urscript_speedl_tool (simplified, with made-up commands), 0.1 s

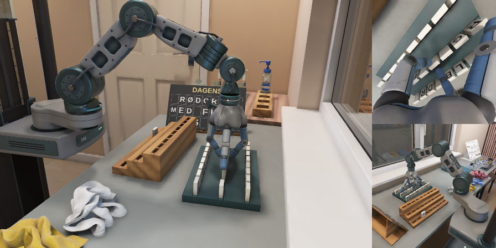R 131 377 805, 0 100 0, 98 0 -20, 18, tips 0 -19 158, 124 0 138, 0 18 158, -125 0 137. Base. Camera 449, 0 33 94, 100 -1 0

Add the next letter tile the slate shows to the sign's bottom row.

speedl(in_tool([-0.002, 0.006, 0.041, 0.00, 0.00, 0.00]), a=5)
rq_move(226)
set_thumb([0.000, 0.000, 0.000])
set_index([0.000, 0.000, 0.000])
set_middle([0.000, 0.000, 0.000])
set_ring([0.000, 0.000, 0.000])
set_base([0.000, 0.000, 0.00])
